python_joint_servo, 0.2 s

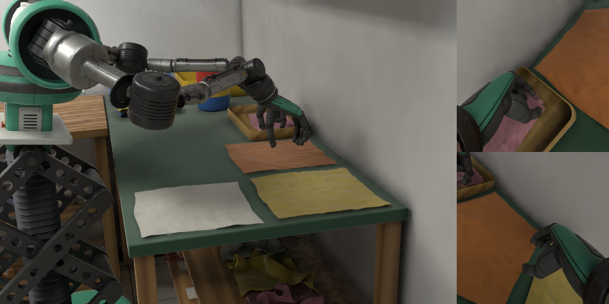R joints 61 59 -59 101 49 -61 43, 586 -261 71, 1 4 -100, 100 0 1, 50, tips 15 14 124, 21 79 126, 4 79 125, -12 80 122, -28 82 109. L joints 70 10 -60 53 51 -53 8, 679 4 19, -2 -4 -100, -88 48 -1, 17, tips 15 -25 124, 15 -69 126, 6 -44 74, -10 -40 66, -21 -39 60. Torso joints 222. Base. Camera -88 -1597 533, 34 89 -31, 93 -37 -4
right.servo_j([1.069, 1.022, -1.027, 1.757, 0.849, -1.066, 0.755])
right.gripper.move(0.050)
right.move_thumb(0.015, 0.014, 0.124)
right.move_index(0.021, 0.079, 0.126)
right.move_middle(0.004, 0.079, 0.125)
right.move_ring(-0.012, 0.080, 0.122)
right.move_little(-0.028, 0.082, 0.109)
left.servo_j([1.219, 0.170, -1.052, 0.916, 0.888, -0.918, 0.140])
left.gripper.move(0.017)
left.move_thumb(0.015, -0.025, 0.124)
left.move_index(0.015, -0.069, 0.126)
left.move_middle(0.006, -0.044, 0.074)
left.move_ring(-0.010, -0.040, 0.066)
left.move_little(-0.021, -0.039, 0.060)
torso.move(0.222)
base.move(0.000, 0.000, 0.000)

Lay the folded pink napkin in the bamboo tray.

right.servo_j([1.070, 1.021, -1.027, 1.756, 0.850, -1.067, 0.754])
right.move_index(0.021, 0.080, 0.126)
right.move_little(-0.027, 0.082, 0.109)
left.servo_j([1.216, 0.169, -1.054, 0.910, 0.889, -0.916, 0.136])
left.gripper.move(0.006)
left.move_thumb(0.016, -0.034, 0.122)
left.move_index(0.016, -0.059, 0.124)
left.move_middle(0.006, -0.044, 0.071)
left.move_ring(-0.010, -0.040, 0.063)
left.move_little(-0.021, -0.039, 0.057)
